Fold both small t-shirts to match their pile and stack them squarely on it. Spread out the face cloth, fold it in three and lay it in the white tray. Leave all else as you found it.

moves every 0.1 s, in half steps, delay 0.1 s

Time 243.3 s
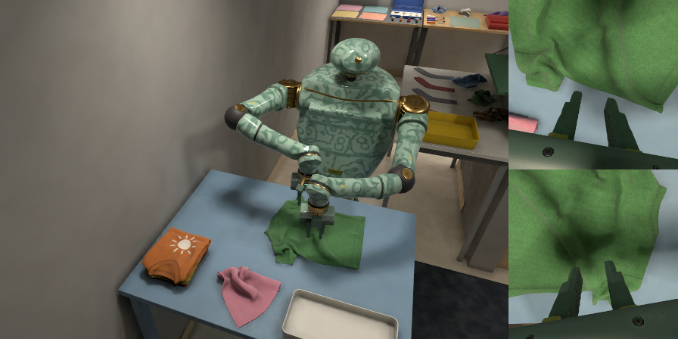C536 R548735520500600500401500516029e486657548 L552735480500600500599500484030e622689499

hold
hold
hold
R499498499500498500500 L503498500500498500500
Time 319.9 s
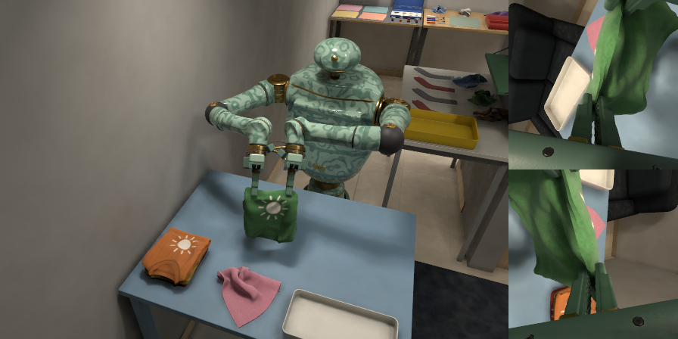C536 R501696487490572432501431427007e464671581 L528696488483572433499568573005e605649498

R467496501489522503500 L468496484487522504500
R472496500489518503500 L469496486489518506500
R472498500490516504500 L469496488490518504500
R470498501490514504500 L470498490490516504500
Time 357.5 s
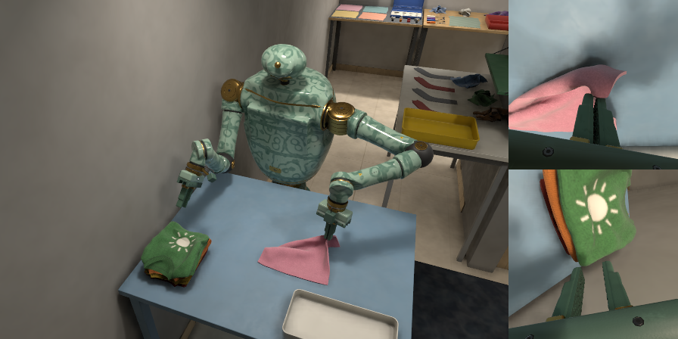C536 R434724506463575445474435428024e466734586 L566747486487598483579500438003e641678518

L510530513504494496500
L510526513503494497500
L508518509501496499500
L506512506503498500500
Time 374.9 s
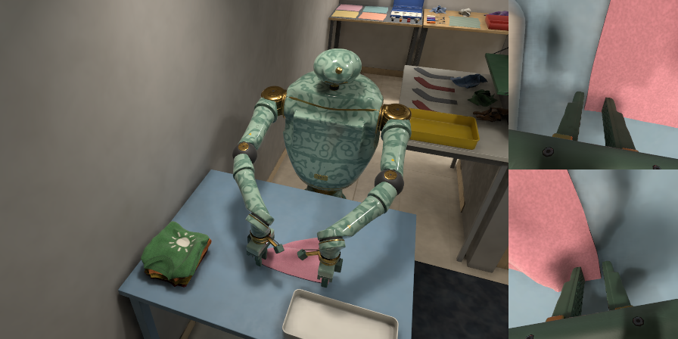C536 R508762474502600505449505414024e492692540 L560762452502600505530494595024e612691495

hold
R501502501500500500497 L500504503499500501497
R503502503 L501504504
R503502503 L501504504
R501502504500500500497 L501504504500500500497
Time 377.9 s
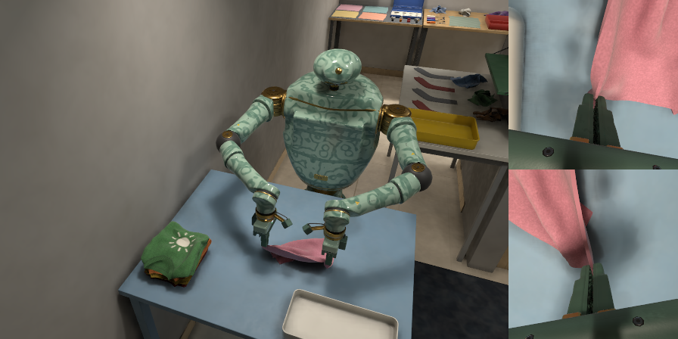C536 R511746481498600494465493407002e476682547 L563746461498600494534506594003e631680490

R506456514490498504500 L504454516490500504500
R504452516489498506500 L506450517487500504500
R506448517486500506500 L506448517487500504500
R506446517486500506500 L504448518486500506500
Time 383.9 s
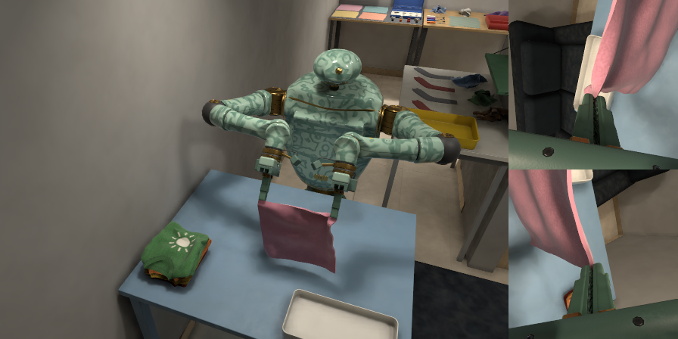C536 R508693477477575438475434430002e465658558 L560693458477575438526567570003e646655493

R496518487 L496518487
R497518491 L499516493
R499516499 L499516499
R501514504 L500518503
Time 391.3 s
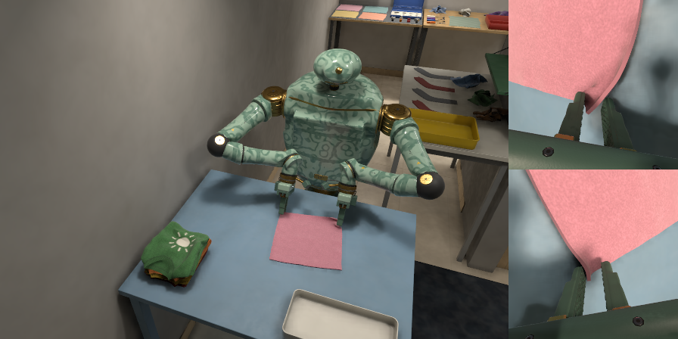C536 R529759533485590458469456416021e467692558 L583759517485590459531544584022e644691493

R503500506509500497500 L503500506507500496500
R504500510514500494500 L504500510511500494500
R506502514518500493500 L504500516518500493500
R506502517521500490500 L506500517523500492500
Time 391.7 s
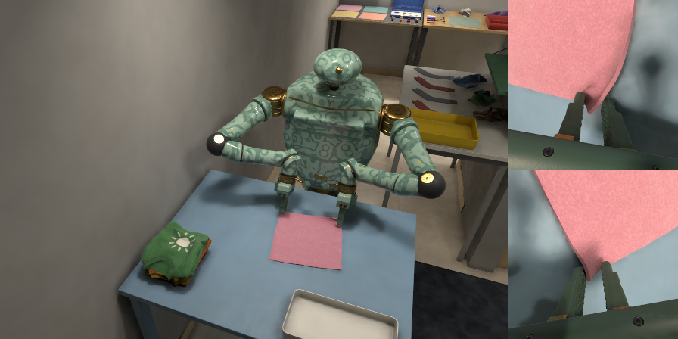C536 R529759535487593466468464412021e466691558 L584759518488593466532536587022e645690492

R506502520526500489500 L507502518524500490500
R506500520527500490500 L507502521527500490500
R508500520526500489500 L506500520527500490500
R507500518523500489500 L506500517524500490500
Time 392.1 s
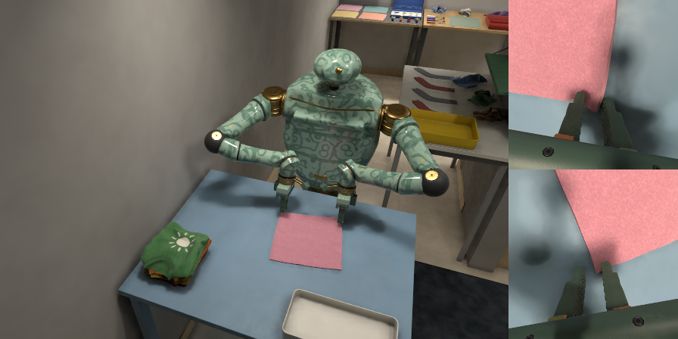C536 R530759539494599485466484407021e464689559 L585759523495599485534516593022e647687492

R506502517520500492500 L504500516521500493500
R503500511516500496500 L504502513516500496500
R504498507511500497500 L503500509510500496500
R501490501 L500490503
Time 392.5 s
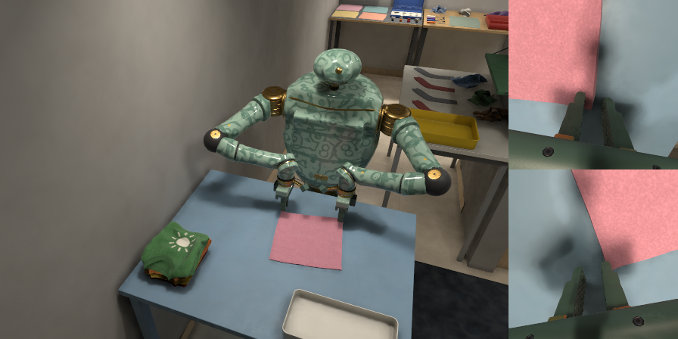C536 R531760542499600499466498406021e463688560 L586760525499600499535502594022e648686492

R499480499501500499503 L500478497503498500503
R499466496500498500500 L500466494
R497456491500496500500 L499456490500498500500
R499452490 L497452491
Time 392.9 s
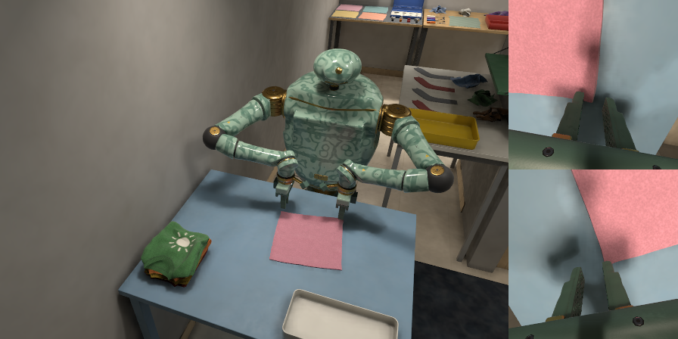C536 R531754541500600500467500406024e463685560 L586754525500600501534499594025e649683492

R500452492500498500500 L497454491499496499500
R500462494 L499462493
R499474496500498500500 L499474496
R499486496 L499488499
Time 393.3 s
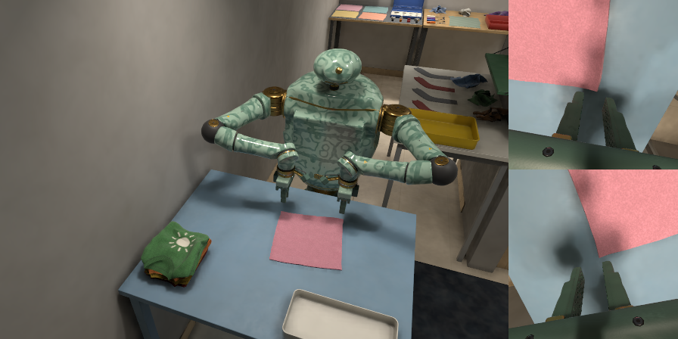C536 R531744539500600500469500405024e462677559 L586744523500600500532500595025e649674491

L500496500
hold
hold
R501504499499498501503 L499504501499498501500
R501508496499496501504 L496508501499496501504
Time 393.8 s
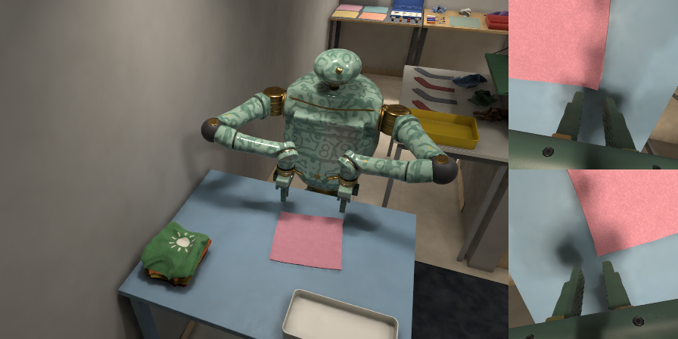C536 R531744539500600499469499405026e463676559 L585744522500600499531501595025e649674491

R503514494497496500500 L494514503499496501500
R506520492496494501500 L491518503496494501500
R506524489496492501500 L489522503496492501500
R506526486496492501505 L487526501496492501504
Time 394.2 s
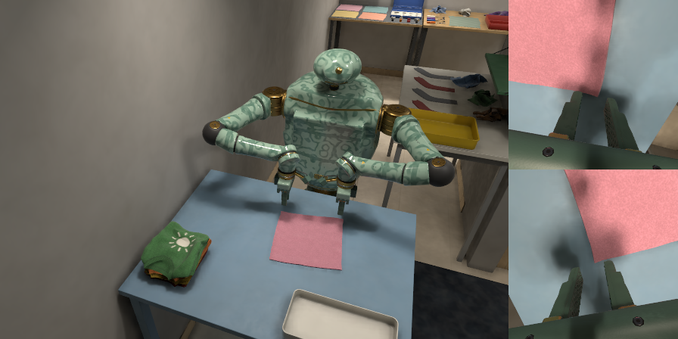C536 R532748537499600497473497404028e463679558 L584748523499600497528503596029e647676491

R504528487494492500500 L489528503496492501500
R504528490494492500500 L491528503496492501500
R503526492496494501500 L493526501496494501500
R503524494 L496524501
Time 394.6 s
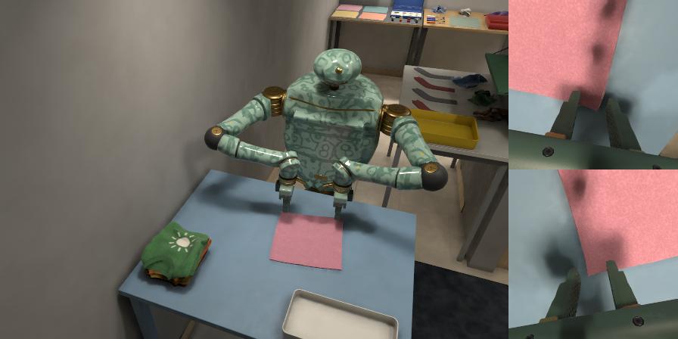C536 R533755534499600494479494402033e465685557 L581755523499600494521506598033e642681491

R501522499 L499522501
R501520501 L500520503
R501520501 L501520501
R500518500 L500518500
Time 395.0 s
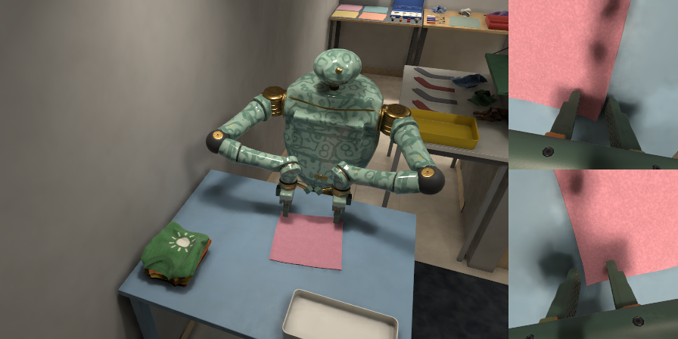C536 R533759534499600493480493402033e466688557 L581759523499600494521506598033e642684491

R500514500 L500514500
R500510500 L500510500
hold
hold
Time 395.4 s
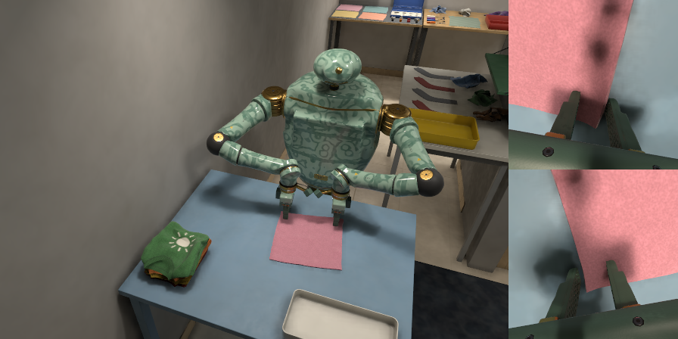C536 R533762533499600493480493402034e466690557 L581762523499600494521507598033e642687492

L501500501500498500500
R500502503500500500500
hold
R500502500500500500497 L500500500500500500497
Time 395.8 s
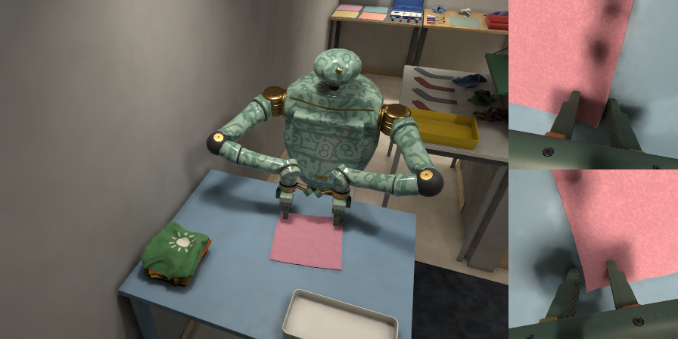C536 R533762533499600493480493402034e466690558 L581762523499600493520507598033e642687492

R499502499 L500500497
R499502496500500500495 L499500496500500500496
R499502496 L497500494
R499502496501500499497 L497502494500500500497
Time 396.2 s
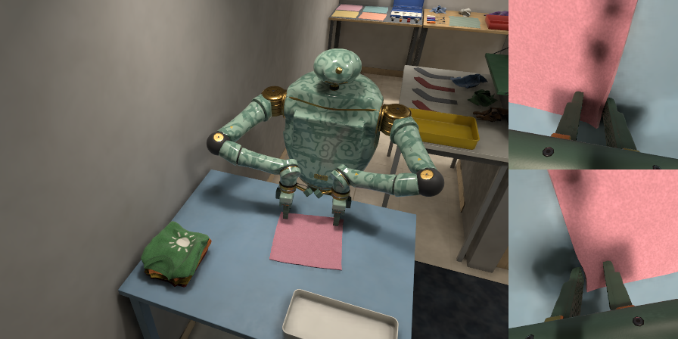C536 R533762533498600492480492402026e466690558 L581762522499600493520507598026e642686492

R499502496 L499502496
R499502496501500501496 L500500497500500500497
R499502496 L500500494
R499502496500500500497 L499502496500500500496
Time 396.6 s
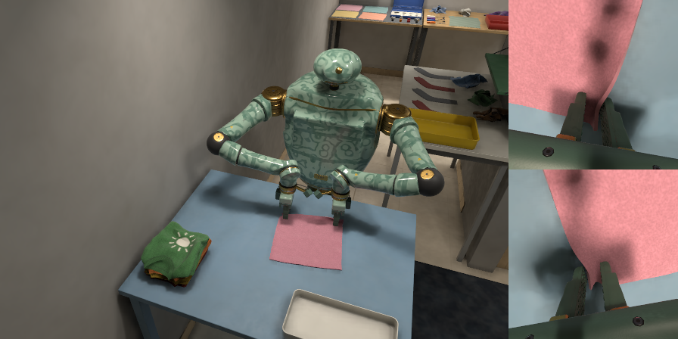C536 R533762532498600493480493402019e467690557 L581762521499600493520507598020e642686492

R499502496 L499502496
R499504496500500500496 L500500497500500500496
R499504496 L499502496
R499502496500500500494 L499502496500500500493
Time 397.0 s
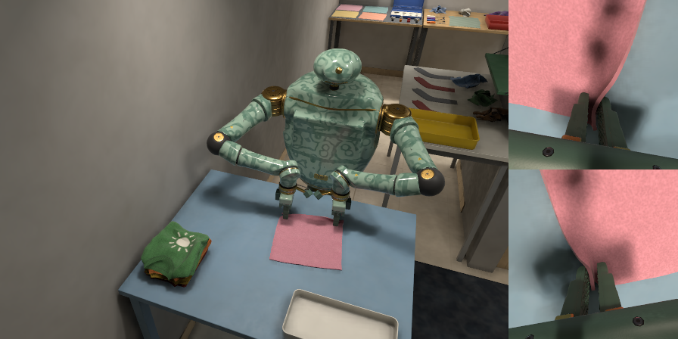C536 R533762531498600493480493402012e467690557 L580762521499600493520507598013e643686492

R497504494500500500494 L499502496500500500493
R497504494 L499504493
hold
hold
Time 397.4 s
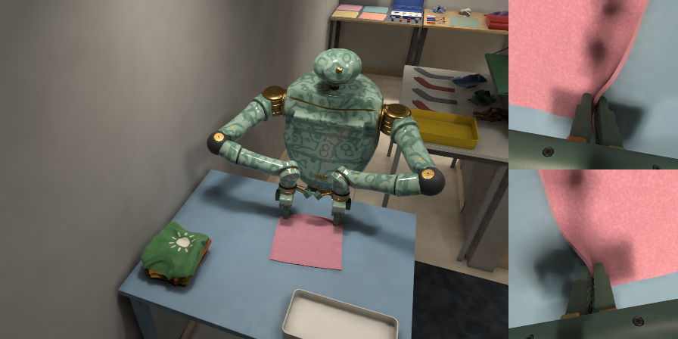C536 R532762530498600493480492402005e467690557 L580762520498600493520507598007e643686492

hold
hold
R499500499 L500500497
R499496499 L500496497
R499492499 L500494500
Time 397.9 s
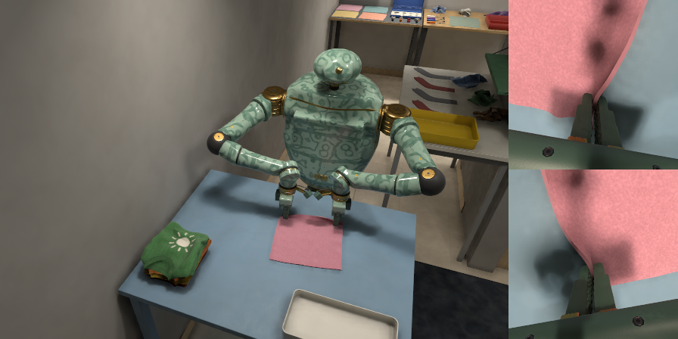C536 R532762530498600493480493402004e467690557 L580761519498600493520507598005e643686492

R500490500 L500492500
R500488500503500500500 L499490499501500499500
R501488499506500497500 L499488499504500499500
R500486497509500497500 L500486497507500499500
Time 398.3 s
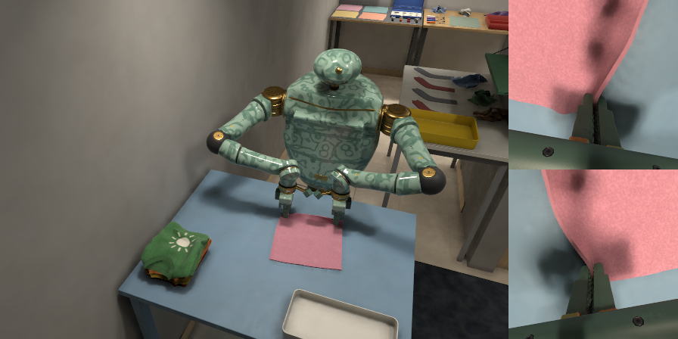C536 R532759530499600494480494402004e466688557 L580759519499600494520506598004e643684491

R499484496510500499500 L501484496511500497500
R499482493511500497500 L499482493511500497500
R497480491513500496500 L497480491513500499500
R497480489514502497500 L497480489514500497500
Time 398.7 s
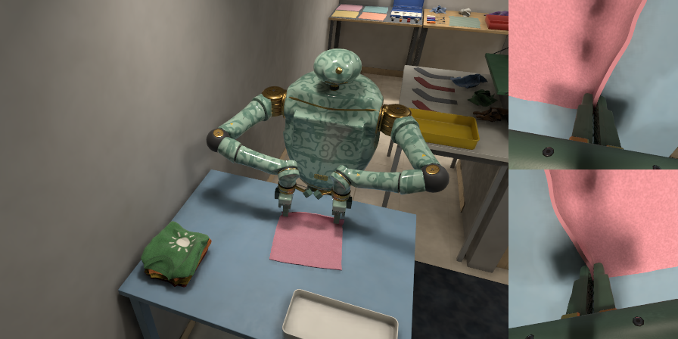C536 R532755528501600504480504402004e467685555 L580755517501600504520496598004e645681491

R499482487514500497500 L499482487516500496500
R499482484516500496500 L496482484516500496500
R496482482517500494500 L494484483517500497500
R494484480516500496500 L494486480517500497500
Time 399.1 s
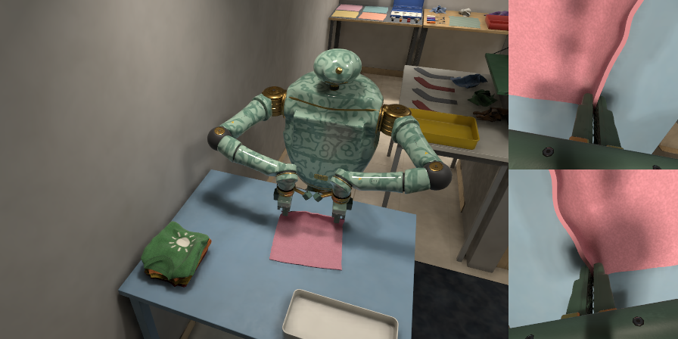C536 R531752525503599514480514403004e468682554 L579752514503599514520486597004e646679491

R496488479517500497500 L496488479517500497500
R495492477518500496500 L496490476517500494500
R493494476518500496500 L496494476517500494500
R493496476516500496500 L493496476517500497500
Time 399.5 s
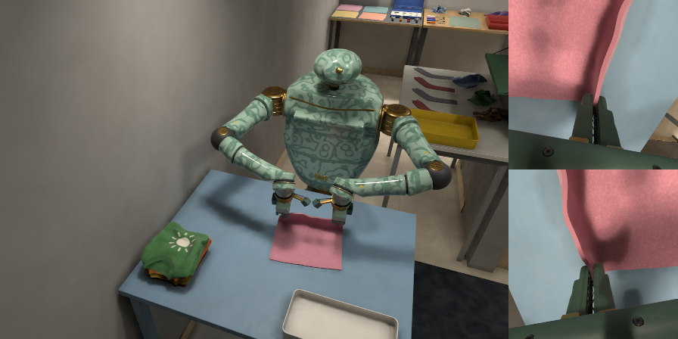C536 R530749520506596528481528406004e472681550 L578749509506596527520472594004e646679491

R496498476516500496500 L495500475517500497500
R496502476517500497500 L496502476517500494500
R495506477517500497500 L496506479516500496500
R494510480516500496500 L496508479516500496500
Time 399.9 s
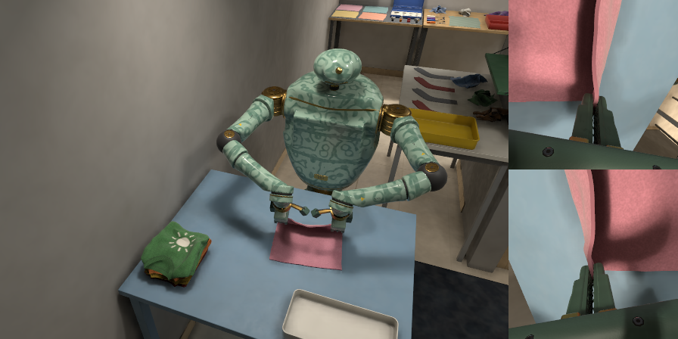C536 R529750514508591540482541411004e478681546 L577749504509591540519459589004e642680491

R496510482516500496500 L496510482516500496500
R496512484514500497500 L496512484516500496500
R496512487514500497500 L497514486514500497500
R499514490514500497500 L499514490513500499500
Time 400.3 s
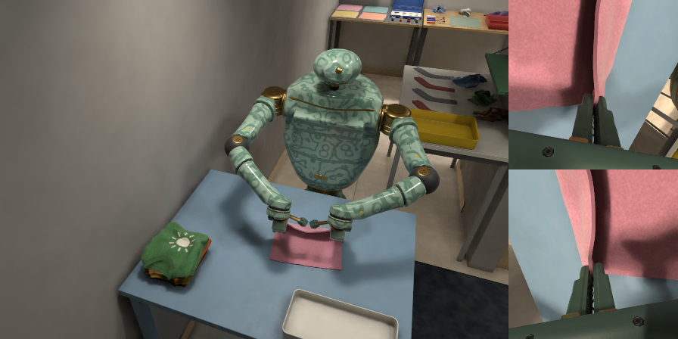C536 R528752510511585551483552416004e485684542 L576752499511585551517448583004e637683491

R499514493513500499500 L499512493513500499500
R499512493511500497500 L499512493511500497500
R499512496511500497500 L499512496510500496500
R499512499510500499500 L500512497509500497500
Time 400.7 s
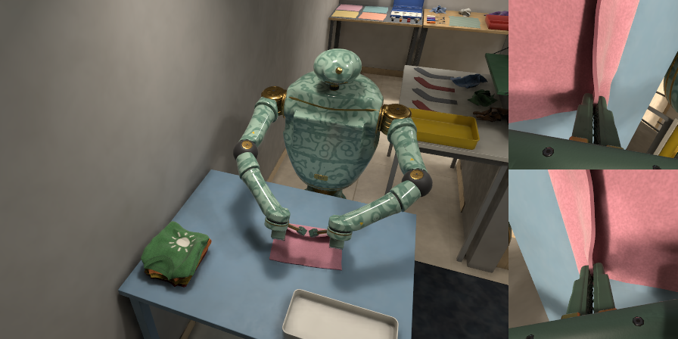C536 R528755508513579560484561422004e493688539 L576755498512580559517439578004e633687491

R500510500507500499500 L500510497509500497500
R500508500504500499500e518518496 L500508500507500499500
R500506500504500499500e517518497 L500506503504500499500
Re513512499 L501504501504500499500
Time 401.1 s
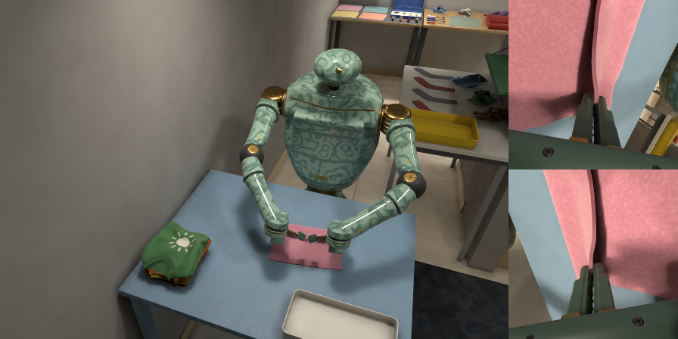C536 R527758508514575564485566426004e500693538 L575757497514575564516434574004e629690492

R501502501503500500500 L501502499
hold
hold
hold
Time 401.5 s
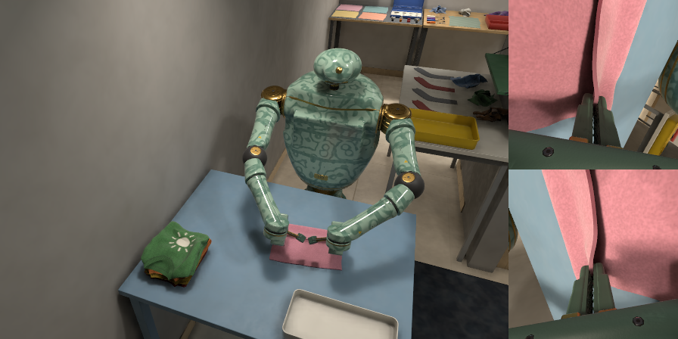C536 R528758508514574565485567427004e501694538 L575758497514574565515433573004e628690492

R499498499499500501500 L500500500
R499500496496500501500 L499500496497500500500
R499500493493500501500 L499500493496500501500
R499500490491500503500 L497500491494500503500
R499500490491500503500 L497500489493500501500
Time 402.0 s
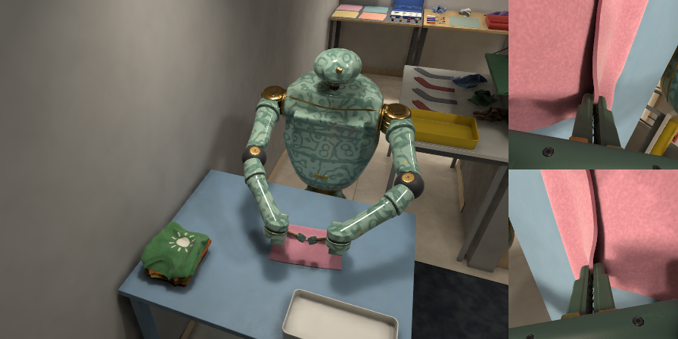C536 R527758506513576563484564425004e501693538 L575758496514575564516434574004e628690492

R499500490490500501500 L497500489494500500500
R497500491493500501500 L497500491496500501500
R499500496496500501500 L499500496496500501500
hold
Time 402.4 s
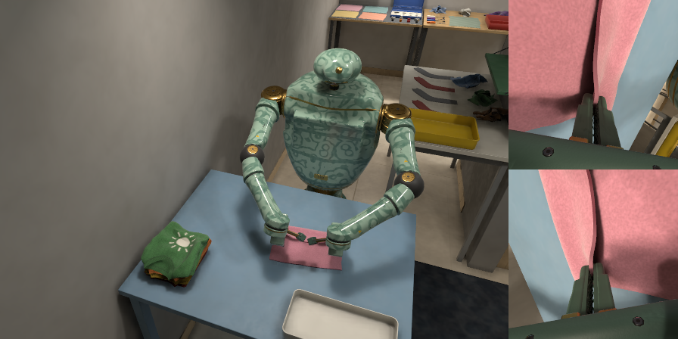C536 R527758504512581558483559421004e499692538 L575758493513578561516438577004e628690492

R500498500 L500498500
hold
hold
R503494509500500500520 L503492509500500500520
R504488516 L504488516
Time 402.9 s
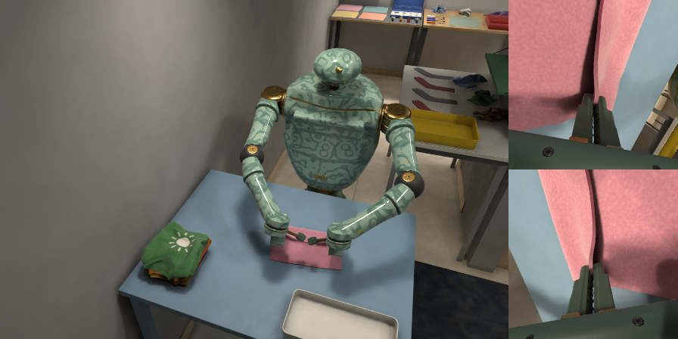C536 R527758504512581558483559421004e499692538 L575758493513579560516438577004e628690492

L503490511
L501496504
hold
hold
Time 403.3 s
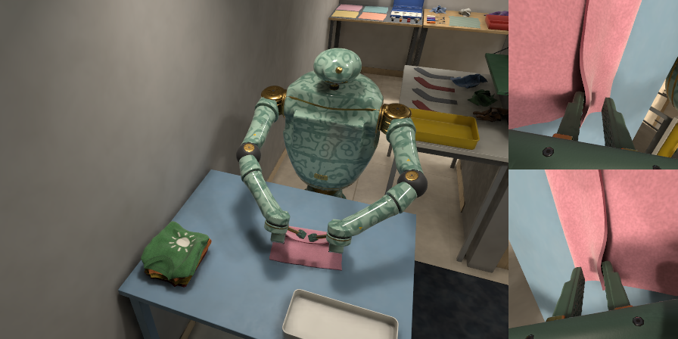C536 R527757506512581557483559421024e496691539 L575757495513579560516439577024e630688492

R500498503
hold
hold
hold
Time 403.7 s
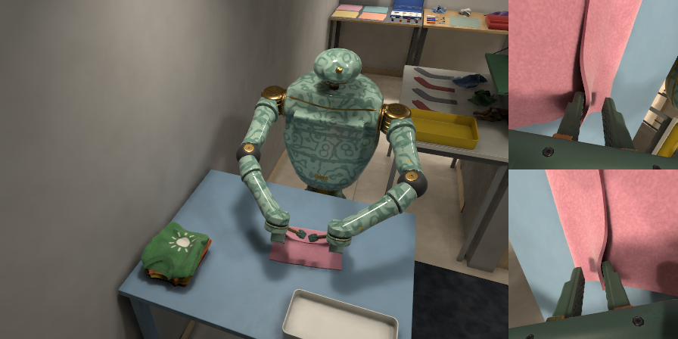C536 R527757506512581558483559421024e496691539 L575757495513579560516438577024e630689492

R500500497494500500500 L499500499496500501500
R500500494489500503500 L499500496489500503500
R499500493482500504500 L499500490480500506500
R497502489477500505500 L497502486475500505500
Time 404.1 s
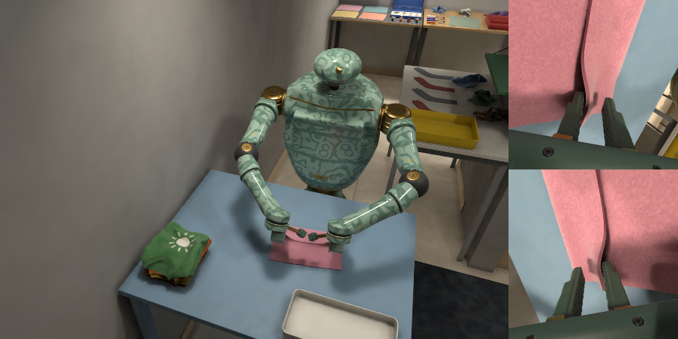C536 R527757505511584553483554418024e494691540 L575757494512582555517443581024e631688492

R496504484473500507500 L497504483470500507500
R494504480469500508500 L496504482466500508500
R495502477469500508500 L496502479466500508500
R495502477472500505500 L495502477469500505500
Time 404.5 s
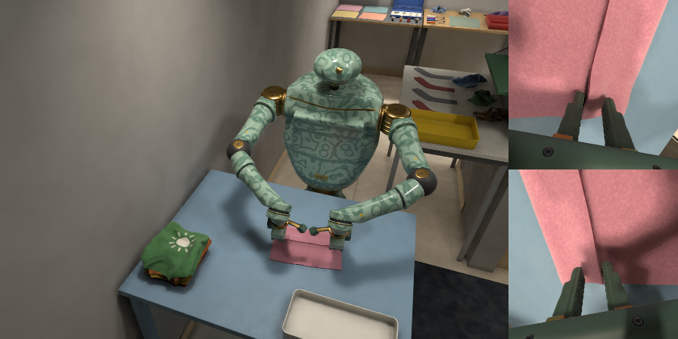C536 R526758500506595531480531407024e485689543 L574758489507595531520468593024e638685491

R496502479476500504500 L495502477475500505500
R494502480482500504500 L496500479480500506500
R496498479486500503500 L496498479487500504500
R496494476490500501503 L495494477491500503503
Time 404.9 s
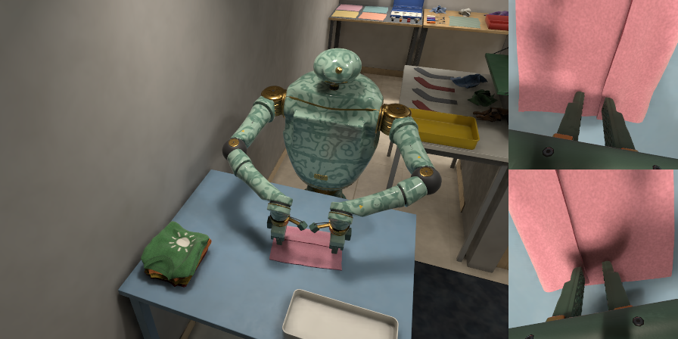C536 R525759496503598517480517404024e483690545 L573758485504598517520482596024e639684491

R493490473493500501500 L495490475493500501500
R492486472493500501505 L493486473493500501500
R493482470494500503500 L493484473493500501500
R493482470494500503503 L495482472493500501505
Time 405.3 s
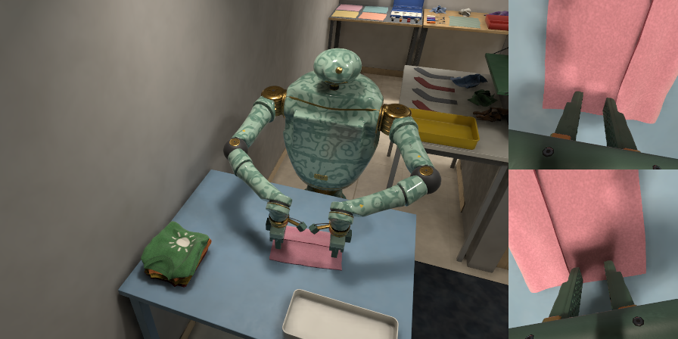C536 R524756490503599511480512403029e484689544 L572756479502599512521488597027e639683491

R495482472494500500500 L496482473
R493482473494500500500 L495482475496500501500e492484497
R493482476 L493482479
R496484482 L496484482497500500500
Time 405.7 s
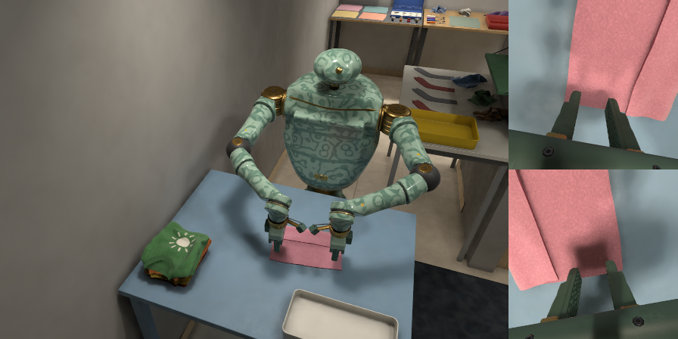C536 R522753483502600508480508402032e486687542 L570752473501600508521492597032e637681490

R497488486499500501500 L499488487497500500500
R499492490497500500503 L499494493497500500503
R500496497497500500500
L500498500
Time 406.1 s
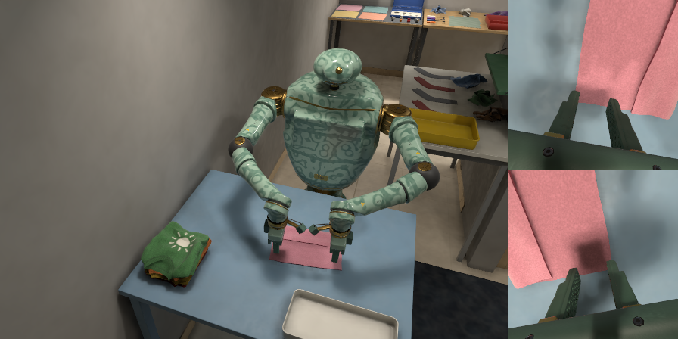C536 R522750480502600507480507402035e488686541 L570750470502600507521493598035e636679490

hold
R500498500
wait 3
R500504500 L500504500
R500512497 L500510497
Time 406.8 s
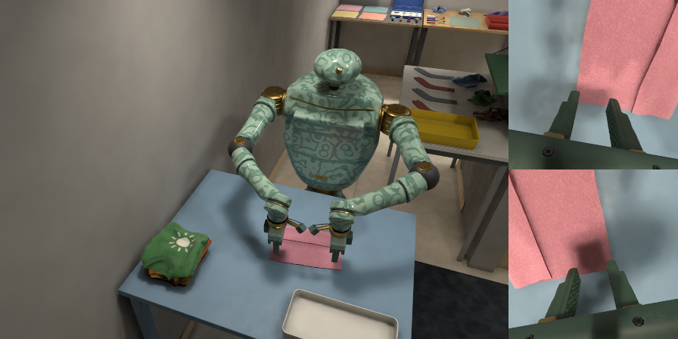C536 R522750480502600506480507402035e488686541 L570750470502600507521493598035e636679490

R499518496 L499518496
R499522496 L497522494
R499524496 L499524496
R500524497 L500524497
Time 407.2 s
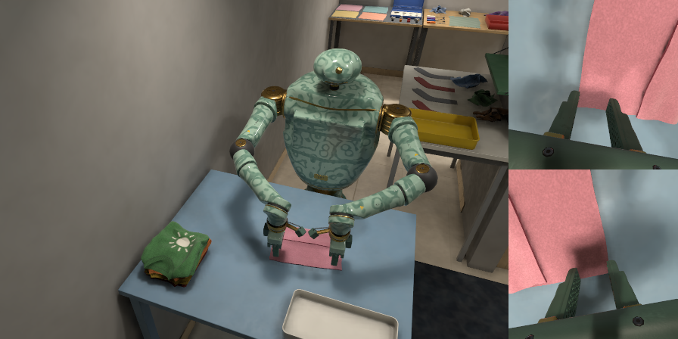C536 R522754479502600507479507402035e490688540 L570754469502600507521493598035e635682491

R501520499 L501520499
R500518500 L499518501
R499518501 L499516501
R500516500 L500516500
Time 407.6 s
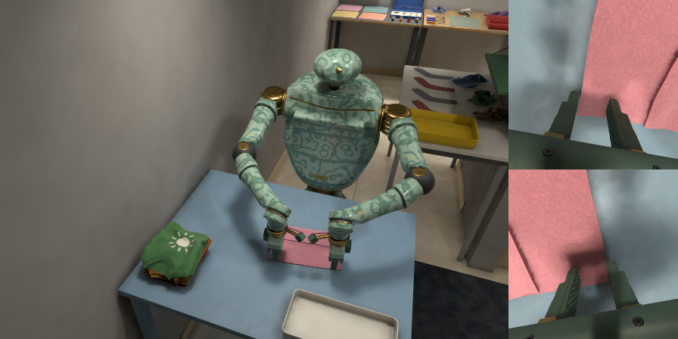C536 R522759478502600507480507402035e492691540 L569759469502600507521493598035e634685491

R501512501 L501512501
R501508501 L501508501
R501506501500500500497 L501504501500500500497
hold
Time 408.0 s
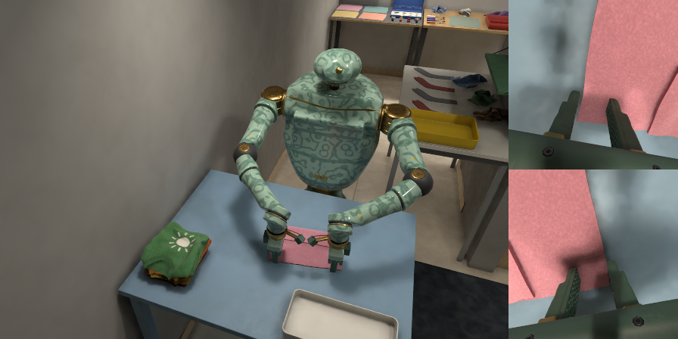C536 R521762478502600506479506402035e493692540 L569762469502600507521493598035e633686491

hold
hold
hold
R501506504501500501497 L501502501500500500497
R503506509501500501495 L503502506500500500505
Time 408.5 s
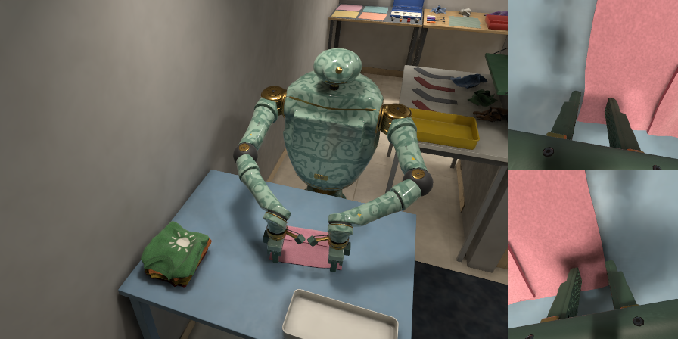C536 R521762478502600506479506402029e493692540 L569762469502600507521493598029e633686491

R501506510 L503502506
R500506508501498499496 L503502506500500500496
R501506507 L501502504
R501506507501500499496 L501502504500500500497
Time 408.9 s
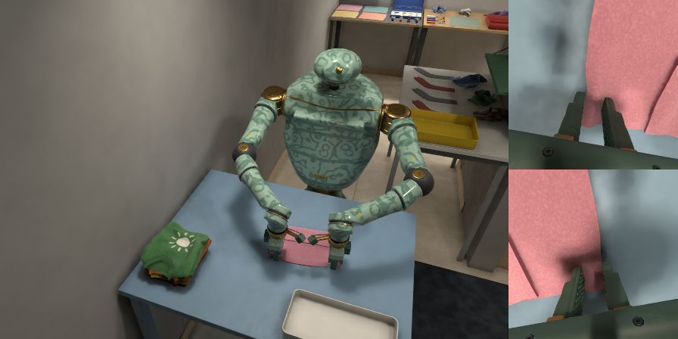C536 R522762479501600506480506402023e492692541 L570762470501600507521493598023e634686491

R501506510 L501502507
R501506510503500500496 L500504506500500500496
L501502504
R501506507501500501496 L501502504500500500497
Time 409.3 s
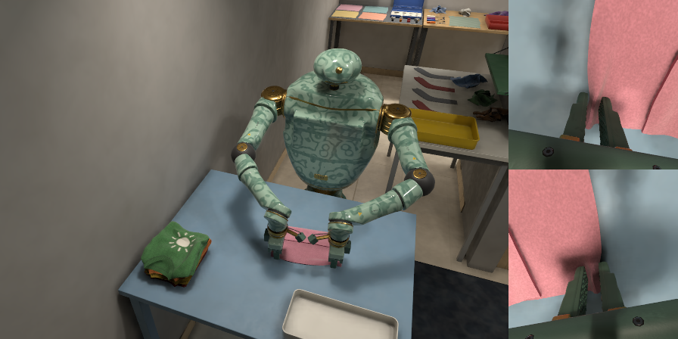C536 R522762480502600506480506402016e491692541 L570762471501600507521493598015e635686491

L503504506
R501506507501500499494 L501504507500500500494
R501506510501500499494 L501502507500500500494
R501506510 L503504506
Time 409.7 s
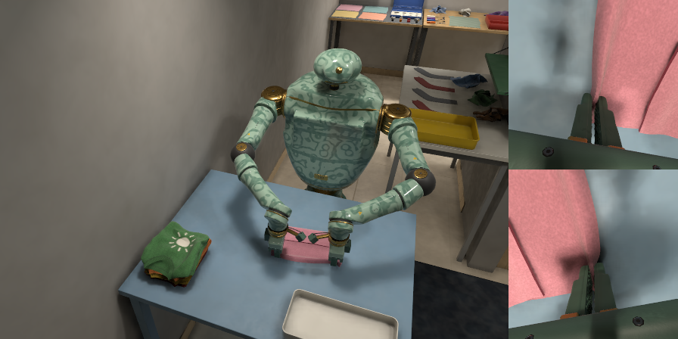C536 R522762481502600506480506402005e490692541 L570762472501600507521493598006e635686491

hold
hold
R499506504501500501490 L501504501500500500490
hold
